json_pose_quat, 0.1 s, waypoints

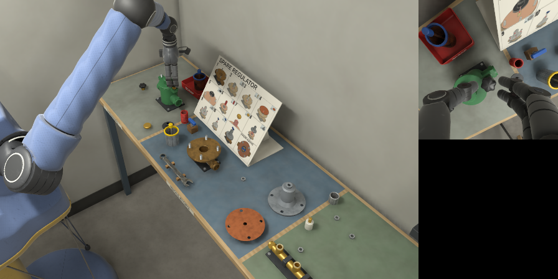R 840 12 166, -1 -1 -100, -71 -70 1, 40, tips 0 -32 177, 15 30 178, -15 31 178. Base. Camera -140 -1196 1233, 51 52 -68, 70 -72 -2
{"arm": {"position": [0.840, 0.012, 0.166], "rotation": [0.004, 0.923, -0.385, -0.002], "gripper": 0.040, "thumb": [0.000, -0.032, 0.177], "index": [0.015, 0.030, 0.178], "middle": [-0.015, 0.031, 0.178]}, "base": [0.000, 0.000, 0.000]}

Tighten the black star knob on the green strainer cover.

{"arm": {"position": [0.837, 0.012, 0.162], "rotation": [0.002, 1.000, -0.024, 0.000], "thumb": [0.000, -0.032, 0.176]}, "base": [0.000, 0.000, -0.001]}
